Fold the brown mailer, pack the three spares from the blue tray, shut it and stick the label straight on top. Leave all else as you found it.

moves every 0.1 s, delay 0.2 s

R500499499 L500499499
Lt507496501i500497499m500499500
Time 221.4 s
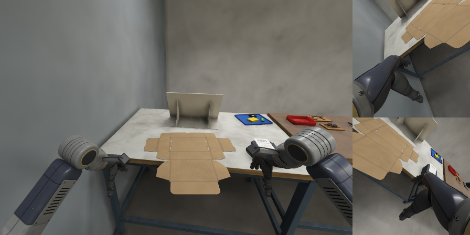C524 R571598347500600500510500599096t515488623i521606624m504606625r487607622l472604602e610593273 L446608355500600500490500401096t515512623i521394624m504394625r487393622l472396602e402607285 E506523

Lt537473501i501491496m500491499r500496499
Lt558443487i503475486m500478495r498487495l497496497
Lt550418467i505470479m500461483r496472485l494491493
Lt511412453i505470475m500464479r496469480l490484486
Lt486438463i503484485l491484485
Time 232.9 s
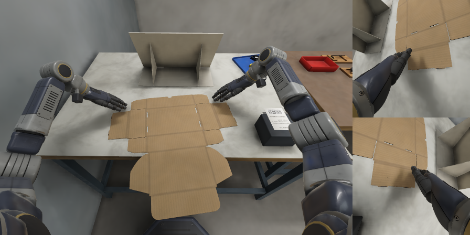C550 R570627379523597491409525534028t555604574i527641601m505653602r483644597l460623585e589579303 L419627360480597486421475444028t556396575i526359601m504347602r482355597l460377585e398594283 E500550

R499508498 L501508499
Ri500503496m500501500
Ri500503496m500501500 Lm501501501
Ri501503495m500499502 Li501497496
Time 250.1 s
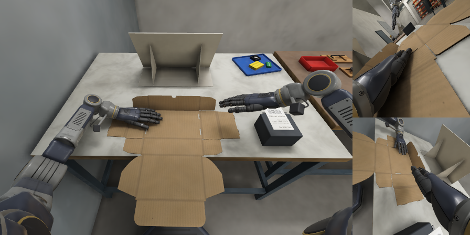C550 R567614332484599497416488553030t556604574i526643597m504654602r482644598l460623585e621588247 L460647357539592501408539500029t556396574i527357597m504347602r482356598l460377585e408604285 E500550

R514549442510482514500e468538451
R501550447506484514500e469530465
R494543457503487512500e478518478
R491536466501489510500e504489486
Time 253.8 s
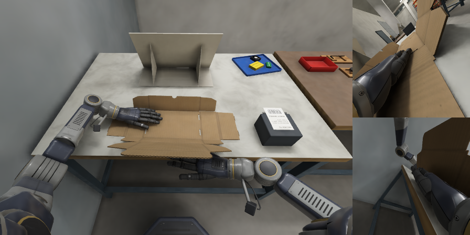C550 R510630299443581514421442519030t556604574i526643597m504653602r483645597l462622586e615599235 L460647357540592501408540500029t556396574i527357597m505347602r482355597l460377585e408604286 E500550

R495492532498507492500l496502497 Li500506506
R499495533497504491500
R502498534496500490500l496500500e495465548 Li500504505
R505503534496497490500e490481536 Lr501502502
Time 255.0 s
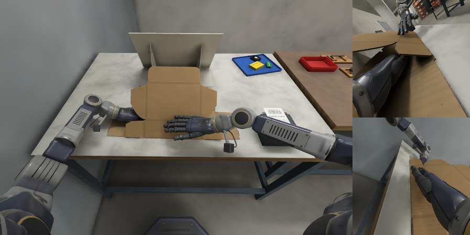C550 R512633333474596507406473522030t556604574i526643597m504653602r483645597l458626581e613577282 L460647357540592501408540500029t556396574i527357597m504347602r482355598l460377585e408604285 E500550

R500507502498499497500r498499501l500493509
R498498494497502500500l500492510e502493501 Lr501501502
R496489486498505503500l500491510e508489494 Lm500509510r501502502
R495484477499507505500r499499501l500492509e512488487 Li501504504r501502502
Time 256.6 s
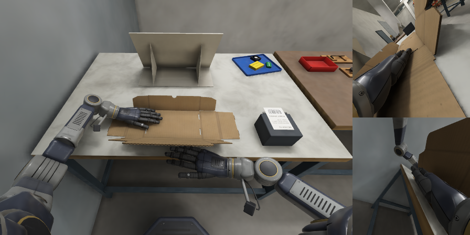C550 R510630298443581514421441519030t556604574i526643597m504654602r482645597l461621588e616597236 L460647357539592501408540499030t556396574i527356597m504346602r482355598l460377585e408604285 E500550

R536504499498501495500 L497485497r500501501
R564506497498503491500e509471461 L490464496499498507500r500501501
R575505496498504489500e508465460 L468446491499493513500i500499499m500507506r500500499
R576504497497504488500e511456475 L443445484498490517500i500497497m500494494r500499499
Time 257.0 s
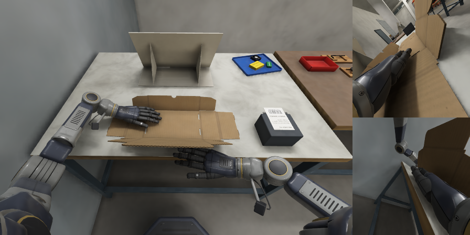C550 R521631297447584513419446521030t556604574i526643597m504654602r482645597l461621588e617594231 L459642356537593501407537499024t556396574i527360600m504354609r482356599l460377585e407603284 E500550

R575499504497502489500e512458490 L427470481499491510500i500497497m500491491
R574495513497500491500e509471502 L423497478500495501500i500498498
R569492522497498493500e509482516 L432515466500497494500m500496496
R561490532498496494500e510491531 L450523451501498491500
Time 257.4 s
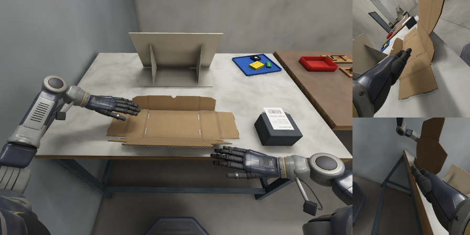C550 R555632299462592512412460526030t556604574i526643597m504654602r482645597l461621588e621577219 L432625350521598503403521486028t556396574i527357598m504349605r482355598l460377585e393596276 E500550

R542488549498495493500e512491555 L477522432501499492500
R523487564498494491500e510486574 L502518424501499494500
R508487571498494491500e502483583 L521518446500500495500
R494486568498494490500e493480579 L533520473500501496500
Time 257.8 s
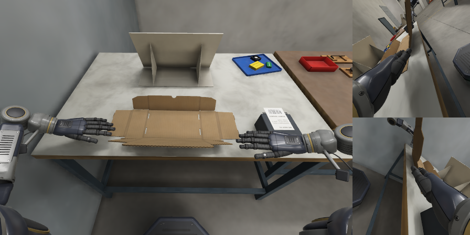C550 R578627316471595507407470522030t556604574i526643597m504654602r482645597l461621588e626571232 L416633326531595506407532484029t556396574i527357597m504347602r482355598l460377585e391604254 E500550

R469485555498494489500e486479570 L539523490500502497500
R444484539499494488500e482478558 L536521498500503497500
R430490525500494488500e478476553 L521511499
R424499516500495488500e471477553
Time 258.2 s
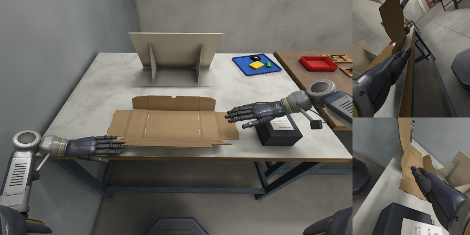C550 R571622342485599501402485514030t556604574i526643597m504654602r482645597l461621588e623563265 L430643315536593506408536485029t556396574i527357597m504347602r482355598l460377585e401617238 E500550

R421510509499496488500e463483554
R429519504500497489500e461491548 L500500499
R459521501501499493500e475499527
R489519499e492508509 Le498501501
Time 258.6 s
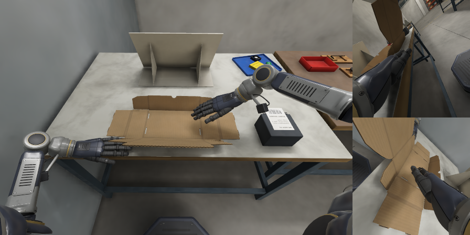C550 R540623348503600499400503507030t556604574i526643597m504654602r482645597l461621587e611554288 L433644315537593506408537486029t556396574i527357597m504347602r482355598l460377585e404618239 E500550

R503518498e500513501
R506518498e501512500 L501498499
R505520498e500513500
R503516500e499511501
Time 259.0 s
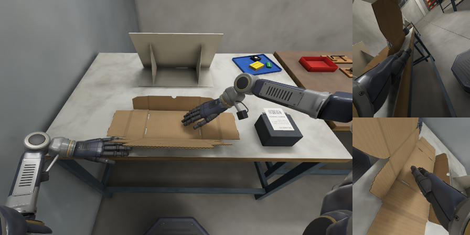C550 R534632349508600499400508506030t556604574i526643597m504654602r482645597l461621587e605556295 L433645315537593506408537486029t556396574i527357597m504347602r482355598l460377585e404618239 E500550

R502510499e498507502
Rr501500500
Rm499496505
Rm499495506r501499501
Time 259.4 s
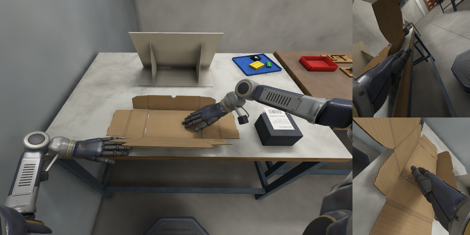C550 R536636349505600500400505507032t556604574i526644596m505657597r482646596l461622587e606560294 L433644315537593506408537486029t556396574i527357597m504347602r482355598l460377586e404618239 E500550

Ri501499501 L499498503
Rm498494507r501498502 L494493513500502500500
Ri501499502m498494508 L490487524500504500500
R500503499499499497500m498493508 L493486530500504500500
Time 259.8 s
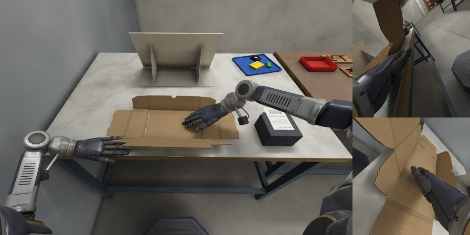C550 R536636349504600500400504507032t556604574i527644596m505657597r482645597l461622587e606560294 L433644316537593505408538487029t556396574i527357597m504347602r482355598l460377586e404618240 E500550

Rm498492509r500499502 L499488532500504501500
Ri500498502m499491510r500499502 L504490533500505502500
Ri500497503 L509492532501506502500r498500499e493480538
Rm499491510r500499500 L514493529501506503500
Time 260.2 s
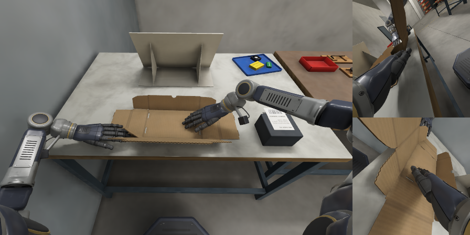C550 R536636349504600500400504506031t556604574i527643597m504656598r482645598l461622587e606560294 L431638331536593501407536494029t556396574i527357597m504347602r484356598l460377586e396608258 E500550

Ri500500499m499491510 L517494525500506505500r498499498
Rm499490511 L519494521500507505500
Rr500499501 L519494517501507505500r500499500
Rm499489512r500501500 L520494512501507505500m499499499
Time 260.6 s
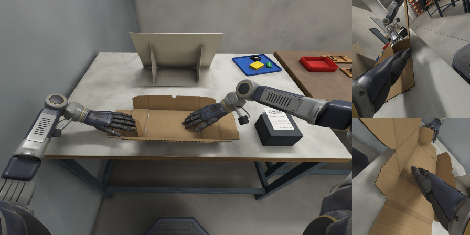C550 R535636349504600500400504506030t556604574i527643597m504656599r482644598l461622587e606560294 L438635343531595498405531504029t556396574i527357597m505347603r482355597l460377586e396601273 E500550

Ri500501500m499488512 L522495508501508506500
Rm499488513l499502498 L523497505501509506500
Rm499488513 L523498503501510506500e508488519
Rm500487513 L523498502501511506500
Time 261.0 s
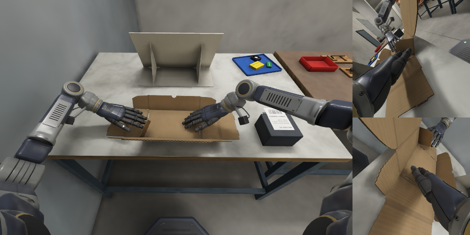C550 R535636349503600500400503506031t556604574i527644596m504655600r482645598l461622586e606560294 L447633347522597496404523517029t556396574i527357597m504347602r482355597l460377586e399597283 E500550

Rm500488512l500501499 L523499502502512507500
L522502499502512506500
Rm500487513l500499501 L519500498501509505500
L509486505501501504500
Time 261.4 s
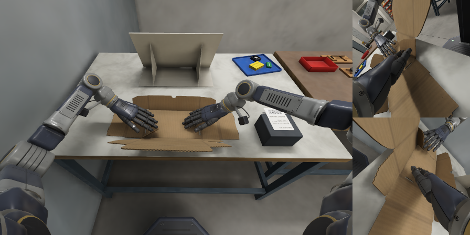C550 R535636349503600500400503506030t556604574i527644597m504655600r482645598l460624584e606560294 L455634348513599495406514532029t556396574i527357597m504346602r482355597l460377586e403593289 E500550

Rm500486514 L500473511501494502500
L495476506501491502500i500500499
L493485499501490503500e488495493
Rm500485514 L493489496501489504500e487497491
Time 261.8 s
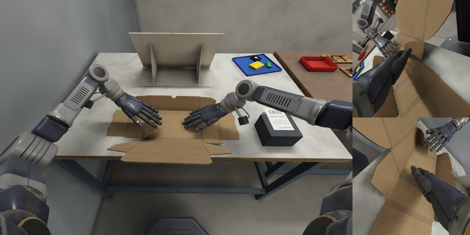C550 R535636349503600500400503506030t556604574i527644597m504655600r482645598l460623585e606560294 L458627350508600496406509531029t556396574i527357597m504346602r482355597l460377586e405589294 E500550

L493490496500490504500e489498491
Rm500485514 L493490496500490504500i500500501e491497493
Rm500485514 L494489497501491504500
L494489497501491504500
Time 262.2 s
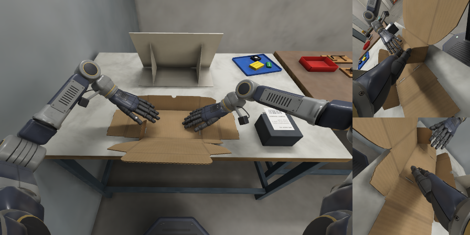C550 R535636349503600501400503506030t556604574i527644597m504654601r482645598l460623585e606560294 L454622349503600497401503516030t556396574i527357596m504346602r482355597l460377586e400588290 E500550

L494488497500491505500
Rm500485514 L491484498500488507500
L488480499500486508500
L486481505499485508500
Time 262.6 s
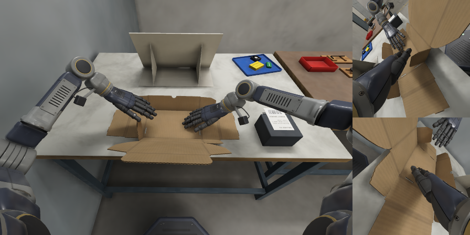C550 R535636349503600501400503506030t556604574i527644597m504654601r482645598l460623585e606561294 L451617348496600498400496502029t556396574i526357597m504346602r482355597l460377586e396586287 E500550

L486484511497485508500
L484487519494485506500e502476514
Rm500485515 L485490522493487505500
L491494514496492503500
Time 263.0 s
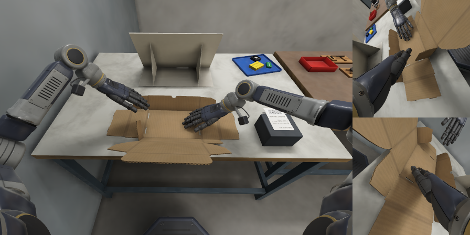C550 R535636349503600501400503506030t556604574i527644597m504654601r482645598l460623585e606561294 L444609352485599492404483479029t556396574i526357597m504346602r482355597l460377586e394580288 E500550

hold
Rm500485514
Rm500484515
L499500502500499501500
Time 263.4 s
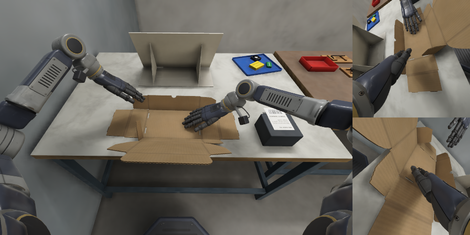C550 R535636349503600501400503506030t556604574i527644597m504654602r482645598l460623585e606560294 L441607356482597485407479470029t556396574i526357597m504346602r482355597l460377586e395573292 E500550

Rm500485514 L492497514496493502500
L487496526493489503500
L489504534494489503500
Rm500485513 L494513537495492503500
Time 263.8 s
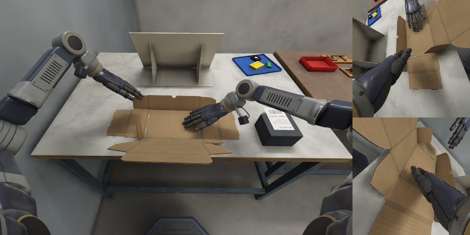C550 R535636349503600501400503506030t556604574i527644597m504654602r482645598l460623585e606560294 L438606361482596480410476465029t556396574i526357597m504346602r482355597l460377586e396572294 E500550

L497520535496495503500
L499523527498496502500
L499526511
Rm500485514 L498524496
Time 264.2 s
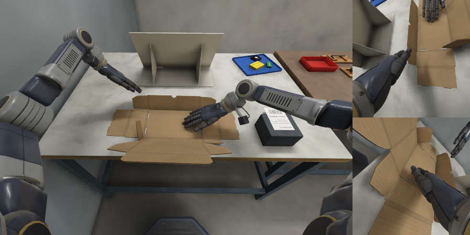C550 R535636349503600501400503506030t556604574i527644597m504653601r482645598l460623585e606560293 L435612375481594470415469457029t556396574i526357597m504346602r482355597l460377586e410566305 E500550

Rm500484515 L491514483e477512484
L486503475501500499500e468511478
L488498468501500497500i500500499e466515472
L495497465501500497500e470516472
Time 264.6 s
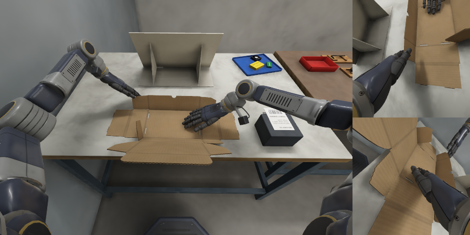C550 R535636349503600500400503506030t556604574i527644597m504654601r482645598l460623585e606560293 L432620372481594471416469456030t556396574i526357597m504346602r482355597l460377586e410570304 E500550

L503496467501501498500i501500500e477513475
L509497471501502499500i502501501
L514498475500502498500
L519499478500503497500i502501501
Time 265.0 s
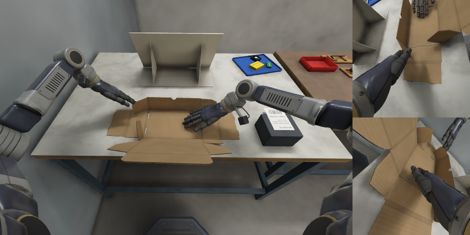C550 R535636349503600501400503506030t556604574i527644597m504653602r482645598l460623585e607560294 L431619359484595473415473456030t556396574i525356596m504346602r482355597l460377586e396576292 E500550

L522499483501504497500i502500501
L524501488501505497500i502499499
L523502495502507498500
L522503501502508500500e508499510
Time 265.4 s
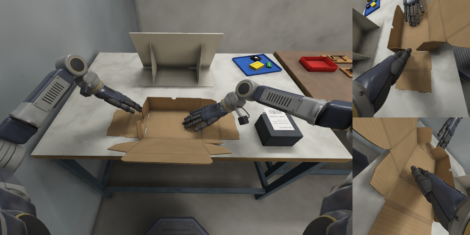C550 R535636349503600501400503506030t556604574i527644597m504653602r482645598l460623585e606560294 L440619350486596475412477459029t556396574i526357598m504346602r482355597l460377586e393581287 E500550

L521504507502508501500i500499499m501500500e511495515
L521506509502506501500i499500500
Rm500485515 L523509504501502500500
L525510499501497499500m501500499
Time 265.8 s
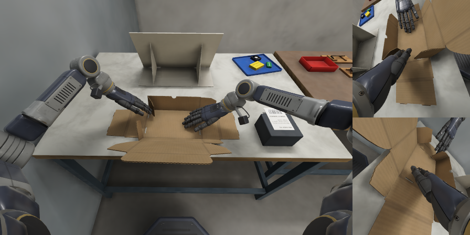C550 R535636349503600501400503506030t556604574i527644597m504653602r482645598l460623585e606560294 L450621352484597480407478469029t556396574i528356596m504347603r482355597l460377586e398581292 E500550

L526510500501494498500r501503503
Rm500484515 L523506500501495498500
Rm500484515 L511490492m500499500r500501501
L498472485502502500500r499499498e489490495
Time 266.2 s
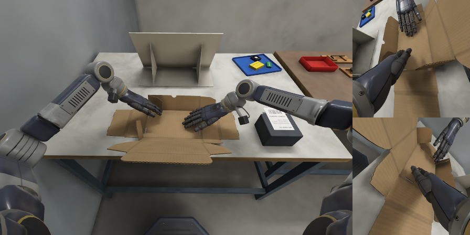C550 R535636349503600501400503506030t556604574i527644597m504654602r482645598l460623585e606560294 L460625353487597480409480464029t556396574i527357597m505347602r483357600l460377586e401585293 E500550

L486464487505506500500r499498497e484485492
L479464492507510499500m499500500r499496495e485487491
L476465496508511499500m500499498r500497497e487487492
Rm500484514 L478468497508510499500m500499498r500499499e489488493
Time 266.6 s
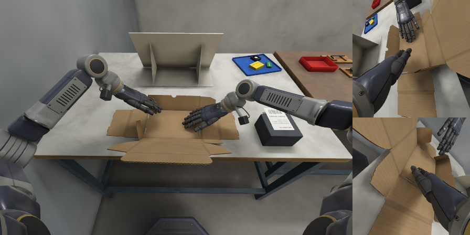C550 R535636349503600501400503506030t556604574i527644597m504654602r482645598l460623585e606561294 L457614348486598486407483468030t556396574i527357597m505346602r482357599l460377586e397582291 E500550

L487481498504506500500m500501500
Rm500485513
hold
L501500500500500500500
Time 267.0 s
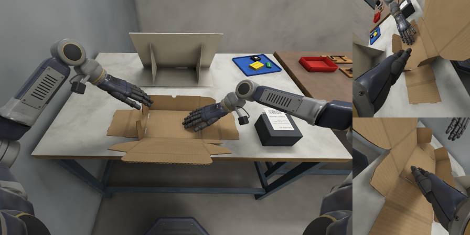C550 R535636349503600501400503506030t556604574i527644597m504653602r482645598l460623585e607561294 L450603348486599497403486478029t556396574i527357597m505346601r482355597l460377586e392578288 E500550

L501500499
hold
hold
Rm501485514 Lt512509505i499505506m500503503r500502503
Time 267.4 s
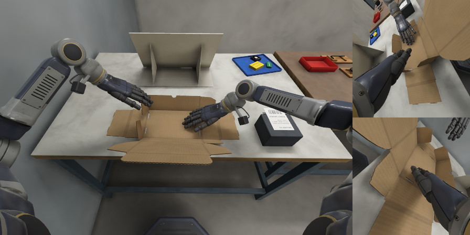C550 R535636349503600501400503506030t556604574i527644597m504653602r482645598l460623585e606561294 L450603348486599497403486478029t556396574i527357597m504347602r482355597l460377586e392577288 E500550

Lt523535522i499513513m501514513r501525518l501510509
Lt512565540i498528523m502528519r504577517l506545519
Lt476587545i498528520m502532517r507599480l515576498
Lt445583530m501532511r506573451l516569468
